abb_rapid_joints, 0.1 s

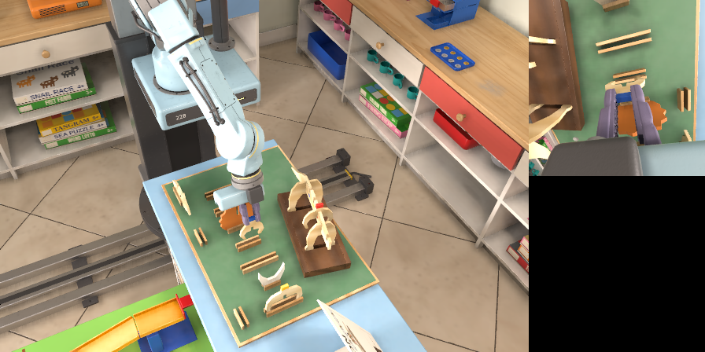R joints 22 47 28 96 -51 31 24, 669 -34 111, 33 0 -94, 0 -100 0, 15. Torso joints 519. Camera 1331 -326 1021, -61 29 -73, 43 90 0
MoveAbsJ [21.6,47.1,27.6,96.2,-51.3,30.8,24.2], vmax, fine, tool0;
g_MoveTo 15.4;
Set_torso [519.4];

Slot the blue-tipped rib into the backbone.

MoveAbsJ [18.5,43.8,28.7,95.2,-51.1,36.1,26.8], vmax, fine, tool0;
g_MoveTo 0.4;
